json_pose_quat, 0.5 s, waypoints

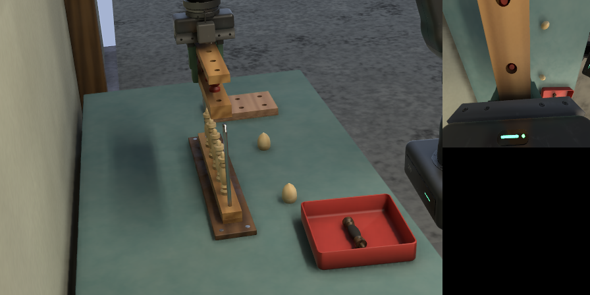R 608 13 242, 0 0 -100, -99 -10 0, 37. Base. Camera 620 1335 736, -2 -90 -44, -100 5 -6
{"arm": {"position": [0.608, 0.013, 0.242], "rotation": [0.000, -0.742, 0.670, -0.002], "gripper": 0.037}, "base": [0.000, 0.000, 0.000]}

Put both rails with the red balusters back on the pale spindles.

{"arm": {"position": [0.602, 0.014, 0.230], "rotation": [0.001, -0.742, 0.670, 0.002], "gripper": 0.000}}
